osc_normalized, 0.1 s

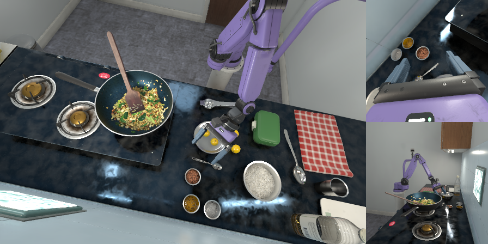R 514 -57 150, 61 -39 -69, -62 -78 -11, 94. Camera 702 -162 754, -42 0 -91, -19 98 9

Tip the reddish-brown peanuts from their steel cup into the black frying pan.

[0.065, 0.004, -0.097, -0.063, -0.027, 0.087, -1.00]
